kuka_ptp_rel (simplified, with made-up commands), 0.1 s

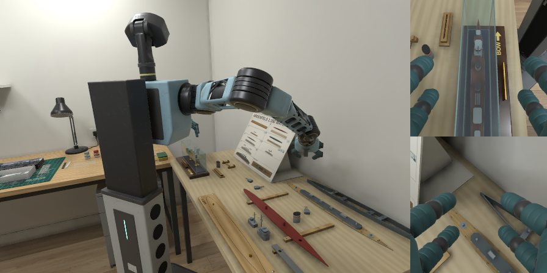R joints 72 132 -104 116 142 -21 24, 327 -553 191, 76 6 -64, 8 -100 0, 40, tips 19 -28 131, 19 28 131, -19 28 131, -19 -28 131. L joints 56 32 -54 75 106 -101 -1, 447 96 185, -48 -56 -68, -75 66 0, 82, tips 19 49 131, 19 -49 131, -19 -49 131, -19 49 131. Torso joints 731. Base. Camera -670 -658 537, 83 48 -27, 49 -87 -6

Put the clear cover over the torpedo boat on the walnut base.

R: GRIP(39.9)
L: PTP_REL {A1 0.09, A2 -0.05, A3 0.05, A4 -0.23, A5 -0.02, A6 -0.14, A7 -0.11}
L: GRIP(82.1)
